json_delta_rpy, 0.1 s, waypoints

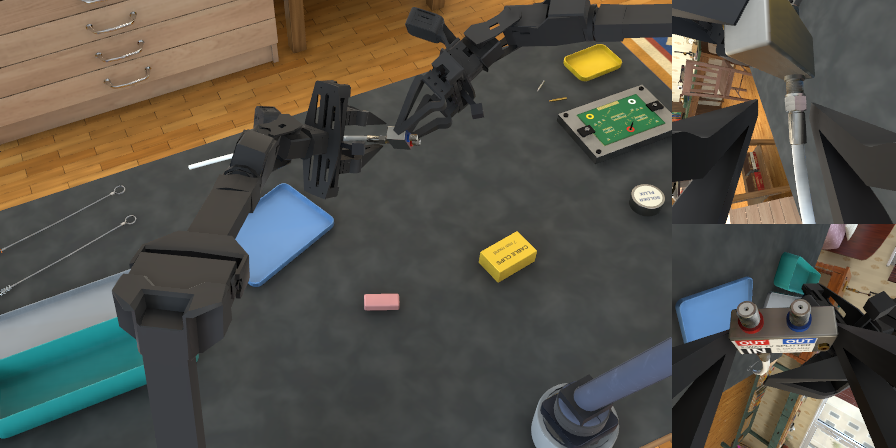R 401 9 206, -7 89 -45, -35 41 85, 54. L 430 37 188, 17 -87 -46, -38 37 -85, 30. Camera -284 455 1007, 57 -28 -77, -48 -88 -4

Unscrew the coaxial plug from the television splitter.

{"right": {"position": {"x": -4.5, "y": 0.2, "z": -2.0}, "rotation": {"roll": 14.7, "pitch": 15.4, "yaw": 1.0}, "grip": 0.67}, "left": {"position": {"x": -11.5, "y": 4.0, "z": -4.0}, "rotation": {"roll": -11.4, "pitch": -11.2, "yaw": 3.2}}}
